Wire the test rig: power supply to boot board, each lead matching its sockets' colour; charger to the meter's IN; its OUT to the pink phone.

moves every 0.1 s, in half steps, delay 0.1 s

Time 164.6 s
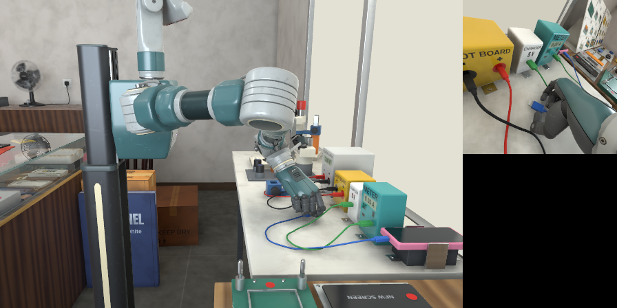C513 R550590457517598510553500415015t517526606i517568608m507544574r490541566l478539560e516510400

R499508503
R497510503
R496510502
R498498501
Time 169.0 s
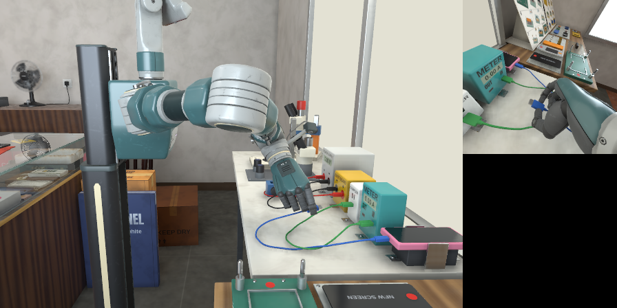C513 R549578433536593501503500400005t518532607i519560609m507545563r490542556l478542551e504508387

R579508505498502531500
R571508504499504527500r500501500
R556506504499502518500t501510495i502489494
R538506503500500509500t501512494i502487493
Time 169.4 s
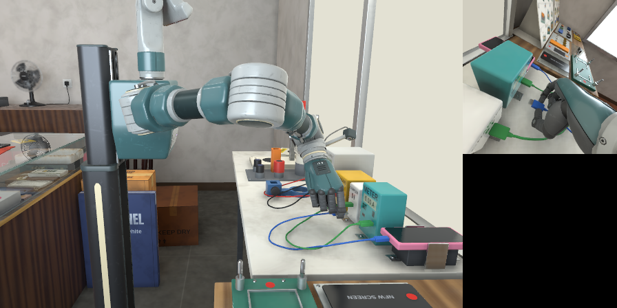C513 R564580433517598500501499400005t518532607i519560609m507545563r490543556l478542551e512507395

R522504501t500511494i501488493
R510502502t501508496i500490495
Rt501508496
R498498501
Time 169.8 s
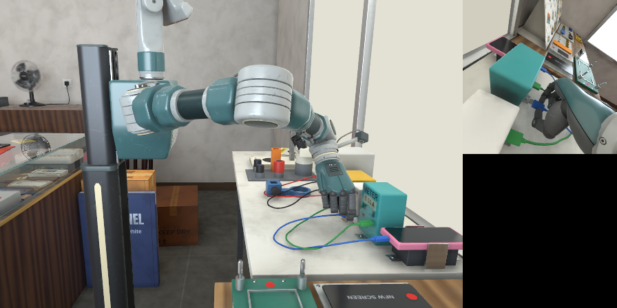C513 R567581433516599500502499400005t518532607i518560609m507545563r490543556l478542551e513508397

hold
R498498501
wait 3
R504498500499502503500
R510498502500502504500
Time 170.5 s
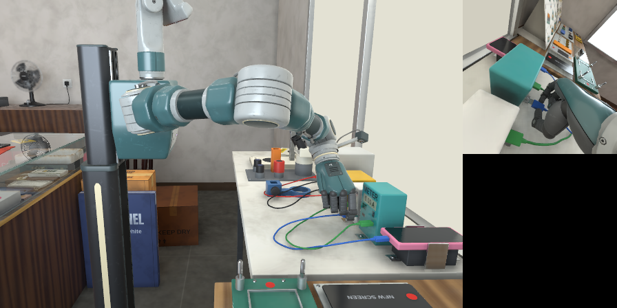C513 R567581433516599500502499400005t518532607i519560609m507545563r490543556l478542551e513508397

R512498503
R510498502
R507498501
R507500501
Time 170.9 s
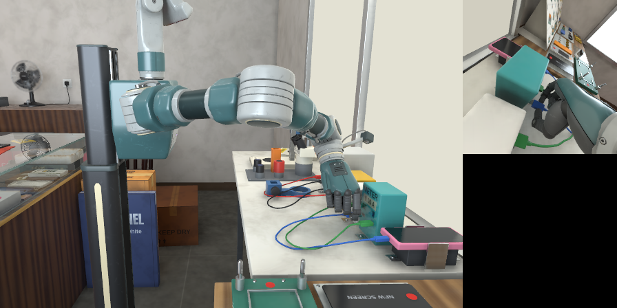C513 R570581433514599499501499400005t518532607i519560609m507545563r490543556l478542551e514508398

R508500503
R508498503
R508498503
R508498503t501510495i502488493
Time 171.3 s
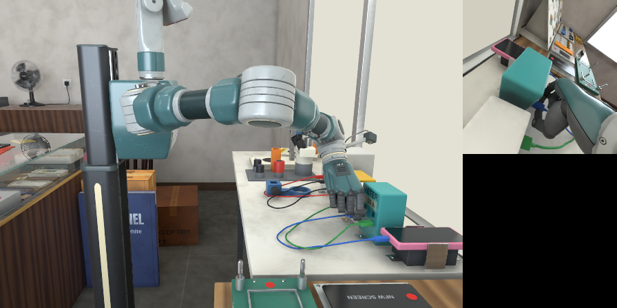C513 R571581433514599499501499400005t518532607i518560609m507545563r490543556l478542551e515508399

Rt501512494i502487492
R505498502t502513493i503485491
Rt502515492i503484490
Rt503516491i504482489
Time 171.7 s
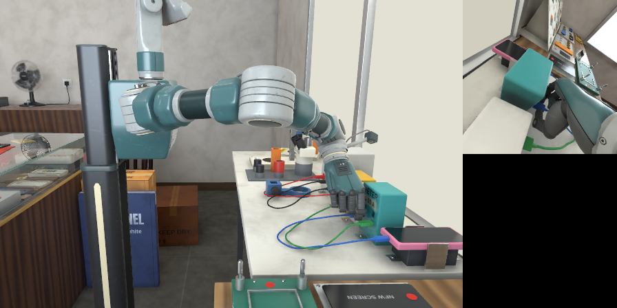C513 R572581433514599499501499400005t516532607i518560609m507545563r490543556l478542551e515508400

Rt503517491i504481488
hold
hold
hold
hold
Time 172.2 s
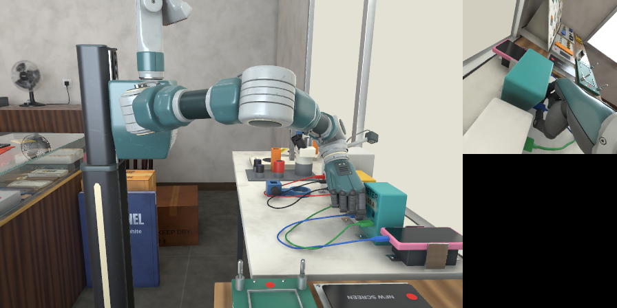C513 R572581433514599499501499400004t516533607i518560609m507545563r490543556l478542551e515508400

R506500504t504520488i504479485
R511500506t505523486i505477483
R514498507i505476482
R514498507
R518498507
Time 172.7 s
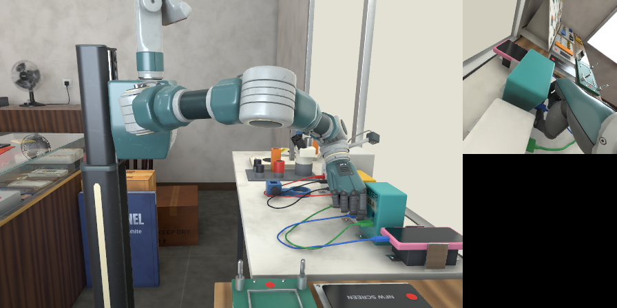C513 R573581433514599499500499400004t515533607i518560609m507545563r490543556l478542551e516508401

R517498508
Rt507522486i505478484
R512496508
hold
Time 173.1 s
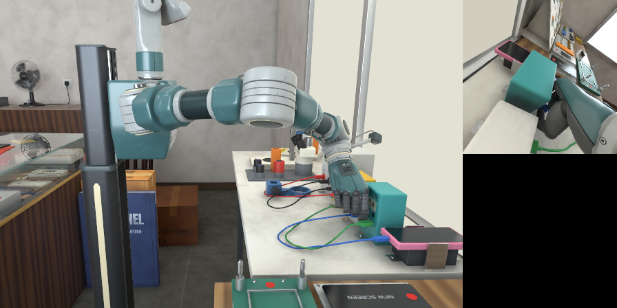C513 R574582433514599499500499400003t514534606i518559608m507545563r490543556l478542551e517509401

hold
hold
hold
hold
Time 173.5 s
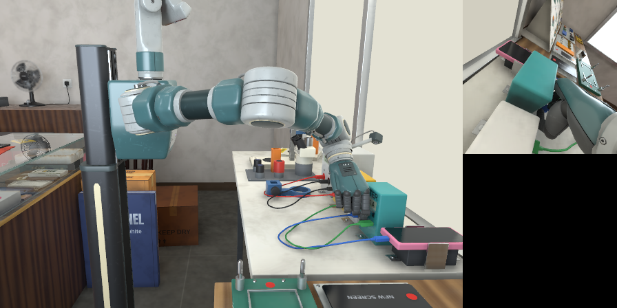C513 R574582433514599499500499400003t514534606i518559608m507545563r490543556l478542551e517509401

R499498503500500500500
hold
hold
hold
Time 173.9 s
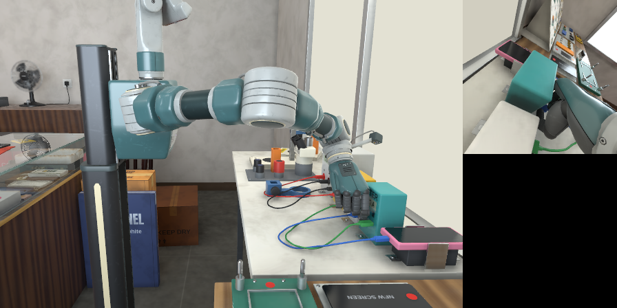C513 R574582433514599499500499400003t515534606i518559608m507545563r490543556l478542551e517509401

R498498501
hold
hold
hold
R498498501
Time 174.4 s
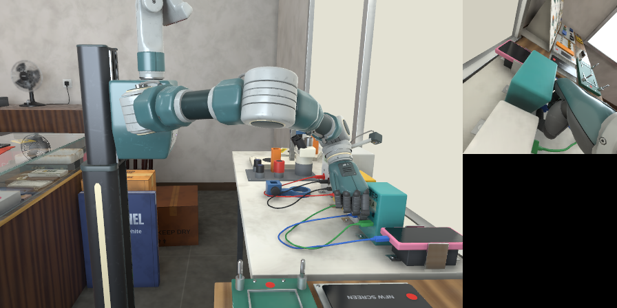C513 R574582433514599499500499400003t515534606i518559608m507545563r490543556l478542551e516509401

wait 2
Rt504522486
Rt504521487i505478485
Rt502511494i502488494
Rt501500500i500499500
Rt500499500i500501500
Rt500498500i500501500
Rt501498500i500502499
Rt501496500i500503499
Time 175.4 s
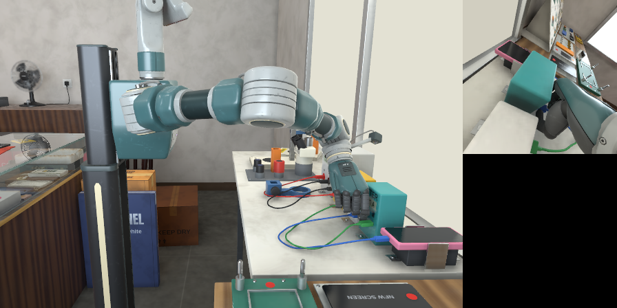C513 R574581433514599499500499400006t515531607i518560608m507545563r490543556l478542551e516508400

Ri500504500
Rt500497499
Rt500501499i500505501
Ri499505501
R501500502t500502500
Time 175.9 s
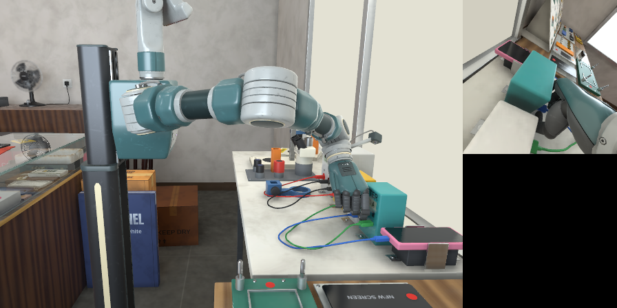C513 R574581433514599499500499400010t516528606i518562607m507545563r490543556l478542551e516508400

R503498503
R503498503
Ri500504502
R496500500
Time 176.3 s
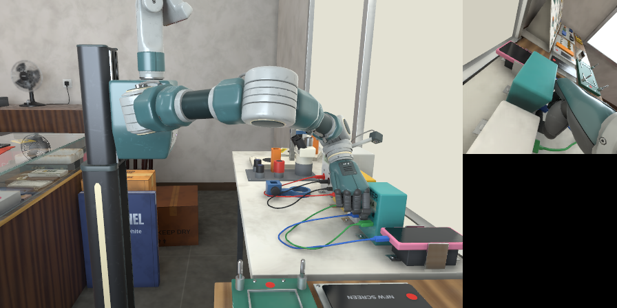C513 R575581433514599499500499400009t516530606i518564608m507545563r490543556l478542551e517508401

R493500499
R486500497501498497500
R474502496500496496500i499502501
R468504497501496493500
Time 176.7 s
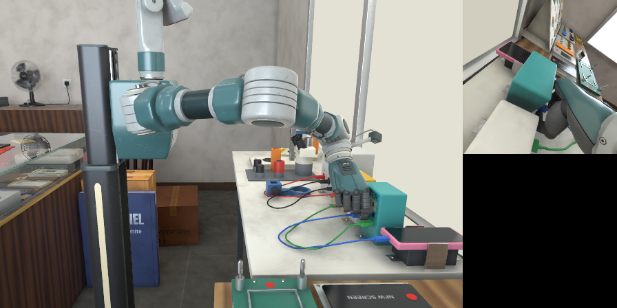C513 R573581433515599499501499400010t516530606i518564608m507545563r490543556l478542551e515508399

R470504496501498493500
R473504499500498496500
R478502499500498496500
R483500501t501500500i500499499m500499505r500500503l500499501
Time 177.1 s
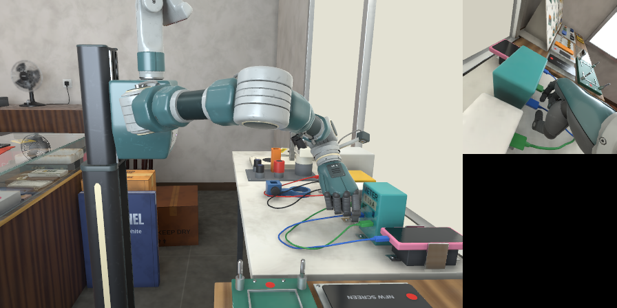C513 R568582432519598500503499400011t516530606i517566609m507545563r490543556l478542551e512509395

Rm500498507r500498506l501498505
Ri500498499m500498508r500499504l500498504
R499498503t501500500m500500506r500498505l501498506
Rm500501504r500499504
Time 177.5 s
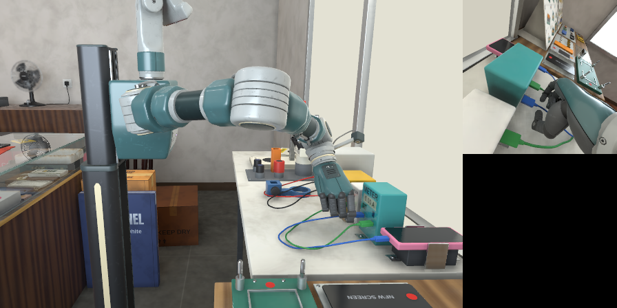C513 R566582432520598500503499400009t516530606i517565608m507543570r490542561l478540555e512509395

Rm500501503r500498503l501500504
Rt501503500i501496500r500499503
R503500501t501505500i501495500l500500501
R505500502t500504500
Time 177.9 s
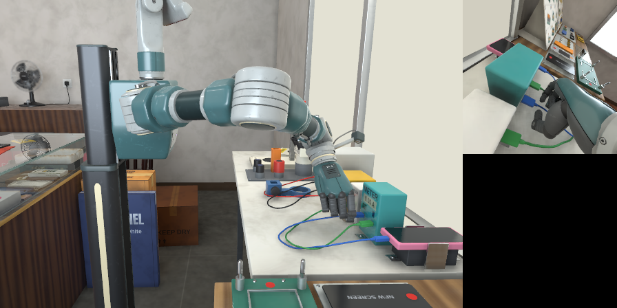C513 R567582433520598500503499400007t517531606i518562608m507544574r490540565l479539559e512509395

Rt500503500
hold
Rt500501498i500495497m500500499r500501499
Rt500499500i500497500m499500500r500501500
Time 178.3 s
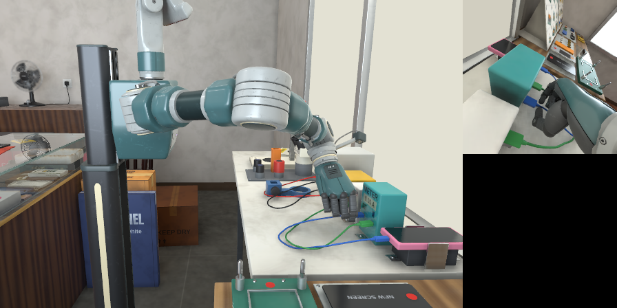C513 R567582433520598500503499400001t518535606i518559608m507544574r490540566l478539559e512509395

Rt500502500i501495500
Rt500503501m500500501r500500501
Rt500504500i500495500
Rt500503500i500495499
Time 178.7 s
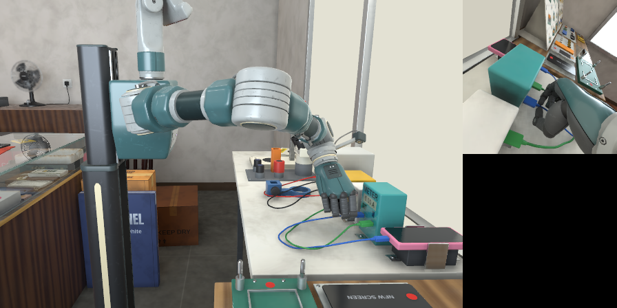C513 R567582433520598500503499400000t518537606i519554608m506543574r490540566l478539559e512509395

Rt500502499i500497499
Rt501507496i502493496m500500497r500500497l501501498
Rt501510494i502490494
R501498502t501510494m500500497r500500497l501500497
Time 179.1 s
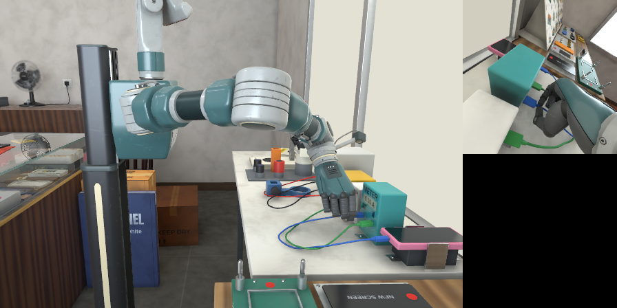C513 R567582433520598500503499400000t518538606i520552608m507544573r490540565l479539558e512509395

R505498502t501511494i501490493m500500497r500500497l500500498
R507496501t501512494i501489493m500500497r500500497l500500498
R508496503t502514492i502487491m500500497r500500497l500500498
R512496503t503515491i503486490m500500497r500500497l501501498
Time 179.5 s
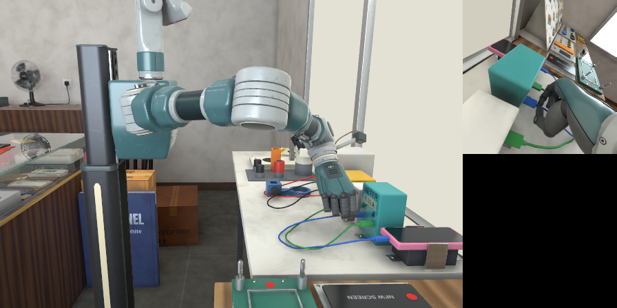C513 R568582432520598500503499400000t517538606i520552608m507544569r490540561l479540556e512509396

R516498506t503517490i503484489m500500497l501501498
R518498505m500500497r500501497l500501498
R519498505m500500497l500500498
R519496503l500500498
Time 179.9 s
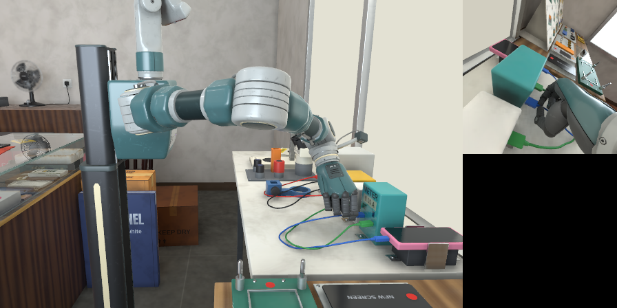C513 R569582433520598500503499400000t514539605i519552608m507544565r490541558l479541553e513509397

R517498504m500501498r500501498l500501498
R517498504
hold
Rr499502499
R519498503
R521498504
R526498504
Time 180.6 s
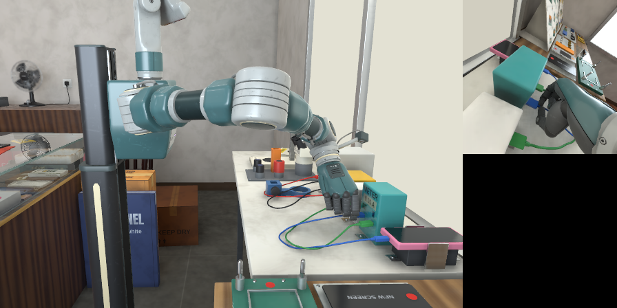C513 R569582433520598500503499400000t513539605i519552608m507545563r490543555l478542551e513509397

R528498505
R531498506
hold
hold
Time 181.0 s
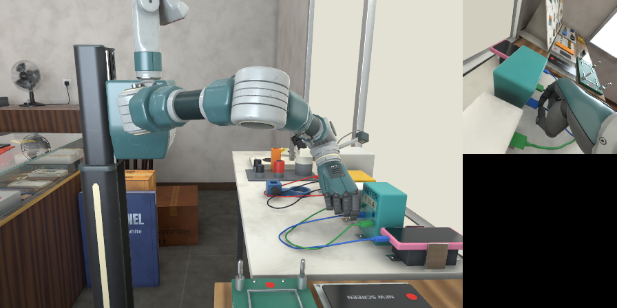C513 R569582433519598500503499400000t513539605i519552608m507545563r490543555l478542551e514509397

R521498504
R512498501
R503498501
R496498502
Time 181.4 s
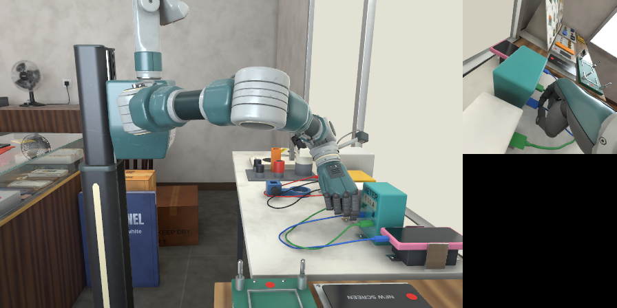C513 R569582433520598500503499400000t513539605i519552608m507545563r490543555l478542551e513509396

R495498502
R495498502
R495498504
R493496505
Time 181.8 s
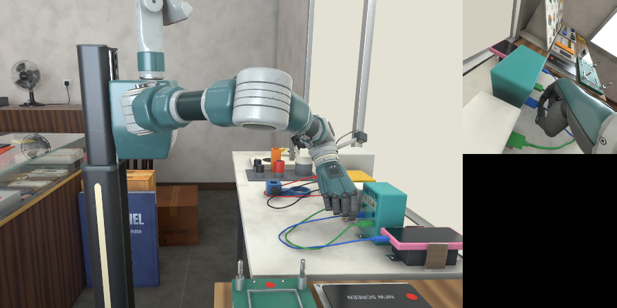C513 R568582433520598500503499400000t515540605i519551607m507545563r490543555l478542551e513509395

hold
R495498502
hold
hold
